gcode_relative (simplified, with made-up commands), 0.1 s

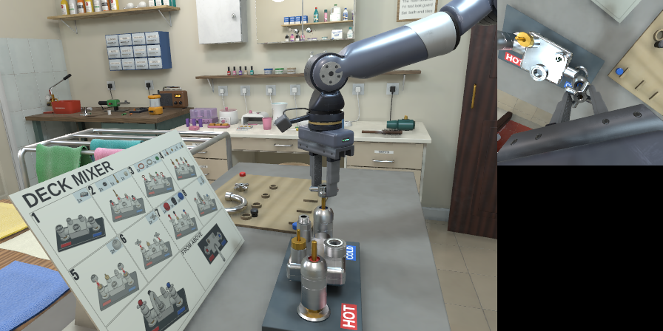R 573 210 156, 0 0 -100, 76 -65 0, 35. Base. Camera 473 920 416, 33 -90 -28, -94 -33 -4

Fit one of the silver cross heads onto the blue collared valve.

G91 G1 X0.0 Y0.0 Z-5.3 A0.0 B0.0 C0.0 S29.3
